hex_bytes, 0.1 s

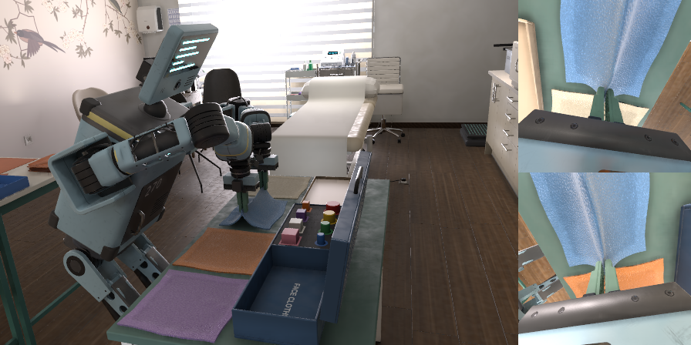R -91 587 1379, 0 100 0, 95 0 -32, 4. L -21 587 1580, -1 100 0, -95 -1 32, 4. Base. Camera 654, -2 32 95, 100 7 0

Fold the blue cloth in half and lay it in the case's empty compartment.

800804786800800800FC47F77F9785800800800FC0800800800
